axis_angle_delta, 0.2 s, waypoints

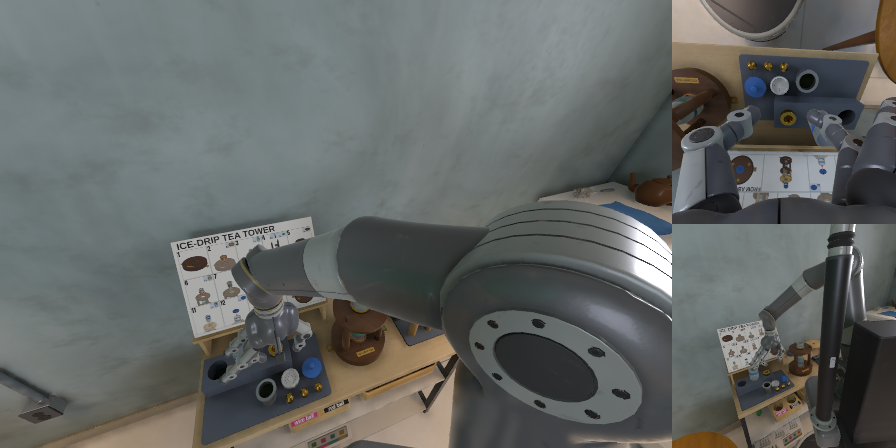R 307 342 208, -1 2 -100, -43 90 2, 64, tips 0 -45 176, 30 123 158, 0 43 178, -30 120 162. Base. Camera 27 167 810, 81 9 -58, 12 -99 0

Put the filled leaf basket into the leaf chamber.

position: -3.6 4.3 -7.3; rotation: 0.74 0.22 0.64 0.5; gripper: 6.6; thumb: 0.0 -0.1 0.0; index: 0.0 0.2 -0.2; middle: 0.0 0.1 0.0; ring: 0.0 0.3 -0.3
base: 0.0 0.0 0.0
